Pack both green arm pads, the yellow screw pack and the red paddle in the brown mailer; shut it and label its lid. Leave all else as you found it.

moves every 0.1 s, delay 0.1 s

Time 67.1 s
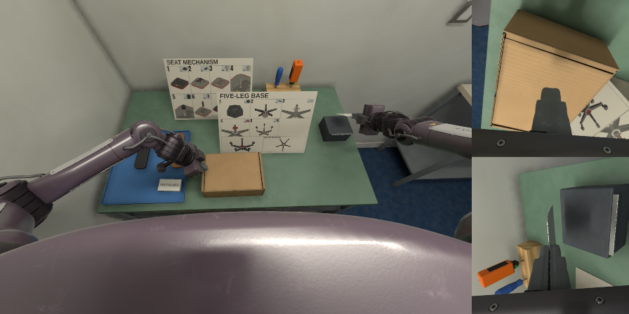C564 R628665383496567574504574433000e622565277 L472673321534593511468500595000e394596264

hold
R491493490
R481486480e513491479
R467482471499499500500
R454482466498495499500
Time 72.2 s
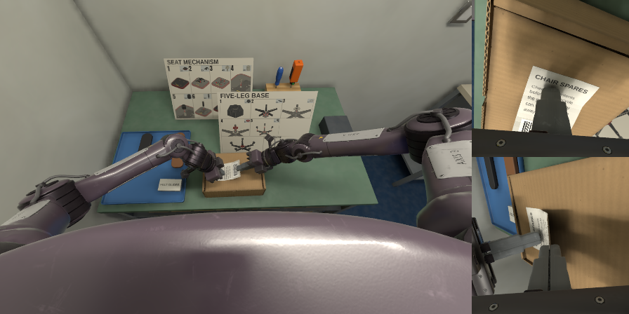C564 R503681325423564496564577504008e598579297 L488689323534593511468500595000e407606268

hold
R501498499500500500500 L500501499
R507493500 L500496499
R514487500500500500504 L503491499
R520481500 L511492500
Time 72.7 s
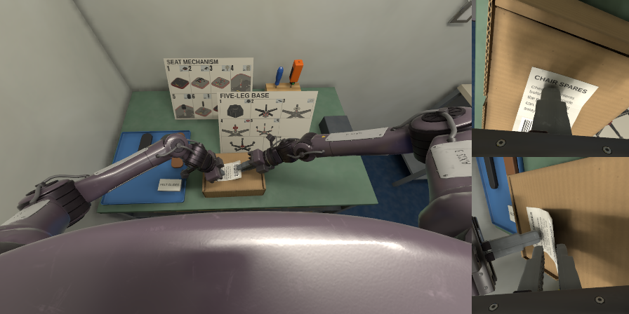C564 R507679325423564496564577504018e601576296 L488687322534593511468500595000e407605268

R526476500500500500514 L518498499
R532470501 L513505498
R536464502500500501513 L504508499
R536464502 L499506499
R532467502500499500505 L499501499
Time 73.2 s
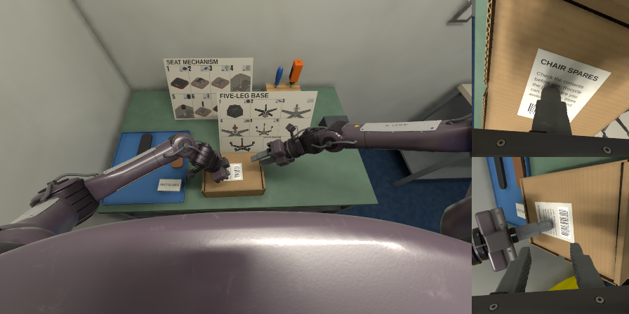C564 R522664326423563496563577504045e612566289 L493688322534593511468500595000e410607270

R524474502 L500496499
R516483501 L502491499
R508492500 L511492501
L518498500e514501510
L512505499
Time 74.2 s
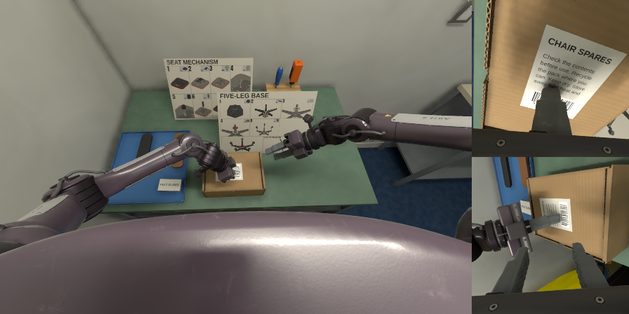C564 R532654327423564495564577504050e620558282 L499688323534593511468500595000e414608272

L511492500
L518498499
L512505499
L503509500
L499506499
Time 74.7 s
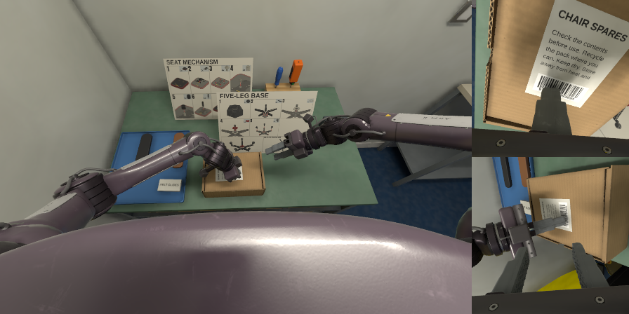C564 R532654327423564495563577504050e620558281 L504689323534594511468500595000e418609274

hold
L499496498
L502491498
L511492500
L517498500
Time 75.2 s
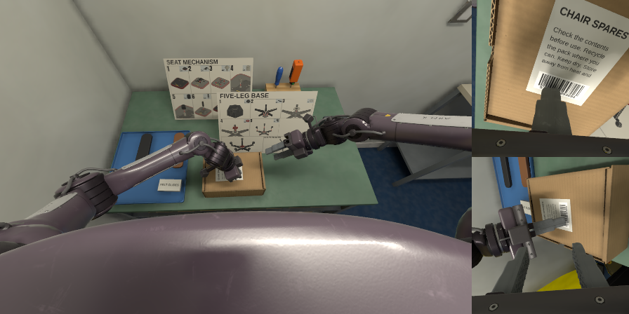C564 R532654327423564495563577504050e620558281 L506687323534593511468500595000e419609274

L511505499
L503509499
hold
L498502499
hold
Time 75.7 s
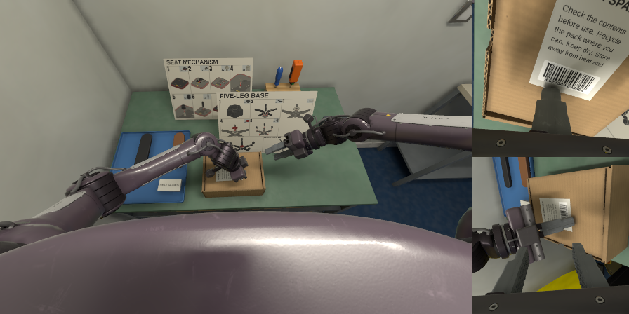C564 R532654327423564495563577504050e620558282 L510689324534593511468500595000e423610275

hold
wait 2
R498499499
hold
R498500500
hold
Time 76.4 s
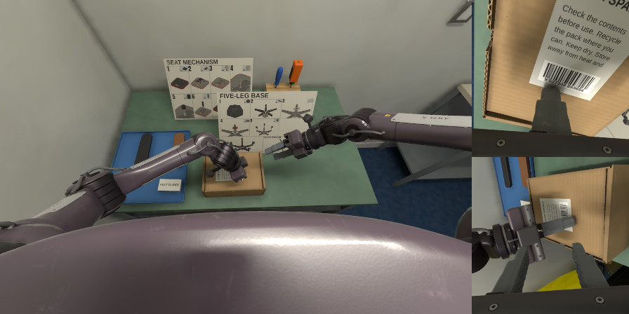C564 R532654328423564495563577504050e620558282 L510689324534593511468500595000e423610276

R499499499
hold
L498496499
L497486499
L488477496500500500512
L470477489
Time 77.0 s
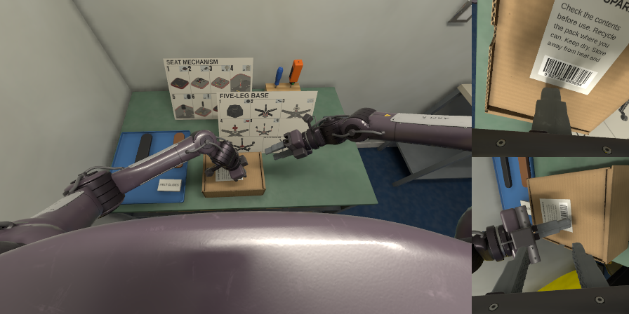C564 R532654327423564495563577504050e620558282 L509685323534593511468500595000e422609275

L455480484500500500527
L446484481
L444486480500500500531
L444486481e455475475
L446487482500500500515e458471475
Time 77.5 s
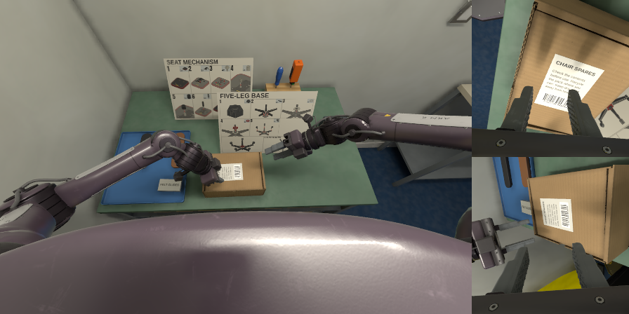C564 R532654327423564495564577504050e620558282 L483675314533594512468500595041e401603265

L448488482
L457489485500501500506
L469491489
L482495493
L493499497
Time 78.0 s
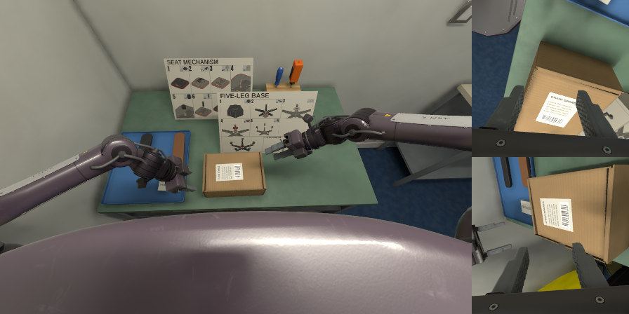C564 R532654328423564495564577504050e620558282 L460669306534593511468500595060e382586250

L499500499
hold
hold
hold
hold
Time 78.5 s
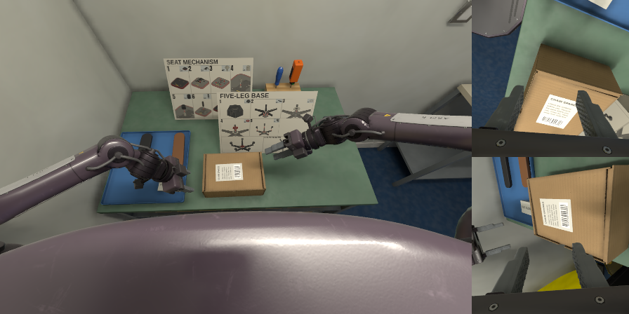C564 R532654327423564495564577504050e620558282 L459669306534594511468500595060e381586250

hold
hold
hold
hold
hold
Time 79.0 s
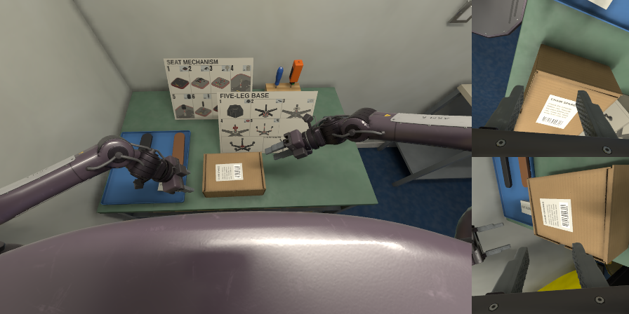C564 R532654327423564495564577504050e620558282 L459669306534594511468500595060e382586250

done
